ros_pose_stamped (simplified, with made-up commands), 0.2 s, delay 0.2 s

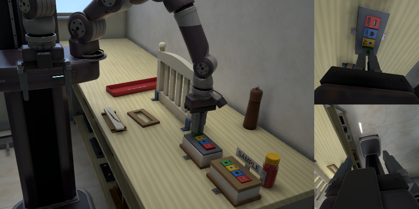R 349 23 264, 0 0 -100, 0 -100 0, 94. L 373 487 84, -1 0 -100, 0 -100 0, 12. Base. Camera 1109 -11 568, -82 38 -42, 40 91 5
right_pose: {position: {x: 0.3494, y: 0.0226, z: 0.2642}, orientation: {x: 1.000, y: 0.000, z: -0.001, w: 0.001}}
right_gripper: {position: 0.0940}
left_pose: {position: {x: 0.3733, y: 0.4868, z: 0.0837}, orientation: {x: 1.000, y: 0.002, z: -0.003, w: 0.002}}
left_gripper: {position: 0.0123}
base: {forward: 0.0000, left: 0.0000, turn_left: 0.000}

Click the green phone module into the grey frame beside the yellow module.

right_pose: {position: {x: 0.3489, y: 0.0222, z: 0.2643}, orientation: {x: 1.000, y: 0.000, z: -0.001, w: 0.001}}
left_pose: {position: {x: 0.3729, y: 0.4862, z: 0.0674}, orientation: {x: 1.000, y: 0.002, z: -0.003, w: 0.003}}
